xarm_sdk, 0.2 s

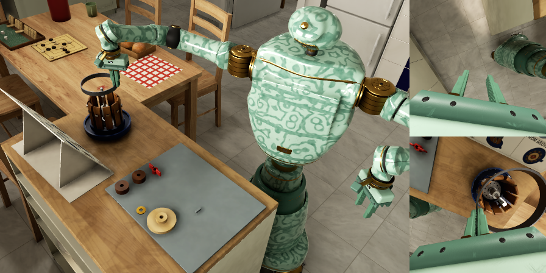R 272 -677 237, 1 1 -100, 31 -95 -1, 2. L 382 300 149, 1 -1 -100, -81 -59 0, 40. Base. Camera 1224 116 1033, -69 -29 -66, -42 91 4
right.set_servo_cartesian([271.6, -677.2, 236.6, -179.3, -0.5, 17.9])
right.set_gripper_position(19)
left.set_servo_cartesian([382.1, 300.1, 148.9, -179.9, -0.8, -54.1])
left.set_gripper_position(308)
base.move(0.0, 0.0, 0.0)

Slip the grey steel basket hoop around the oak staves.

right.set_servo_cartesian([270.8, -680.0, 202.1, -179.9, -0.2, 17.8])
right.set_gripper_position(0)
left.set_servo_cartesian([382.1, 300.4, 148.8, -179.9, -0.8, -54.1])
base.move(0.0, 0.1, 0.0)
